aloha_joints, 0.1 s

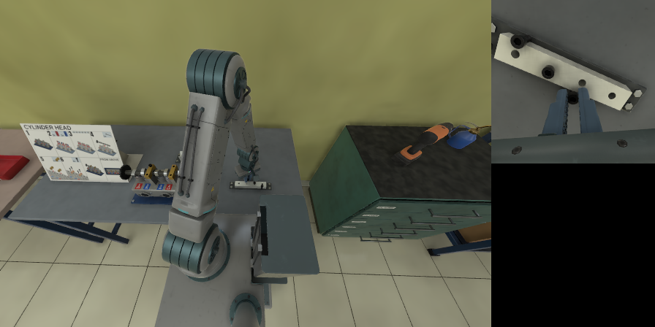R joints 106 36 -6 131 15 13 -65, -75 -345 44, 0 0 -100, 87 49 0, 12. Torso joints 604. Base. Head -89 54. Camera -75 77 765, 1 -58 -81, -100 -2 0
[1.851, 0.630, -0.104, 2.288, 0.264, 0.230, -1.134, 0.11, 0.604, 0.000, 0.000, 0.000, -1.547, 0.947]

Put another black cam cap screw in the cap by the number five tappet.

[1.838, 0.599, -0.118, 2.294, 0.257, 0.256, -1.127, 0.00, 0.604, 0.000, 0.000, 0.000, -1.546, 0.947]
